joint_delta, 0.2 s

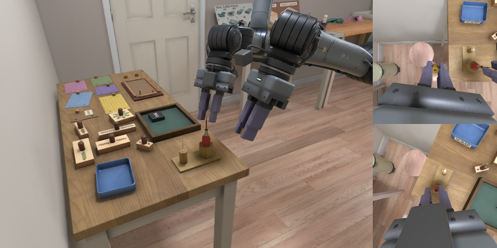R joints 15 -8 -26 91 17 -80 -12, 564 -9 133, 42 17 -89, 37 -93 0, 22. L joints 21 -4 -16 94 38 -88 134, 605 153 179, 45 -7 -89, -38 -92 -12, 17. Torso joints 630. Base. Camera 975 437 463, -52 -69 -50, -79 62 -3

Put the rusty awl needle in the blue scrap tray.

R495495508485494519497500 L501500500499500499500483 B500500500
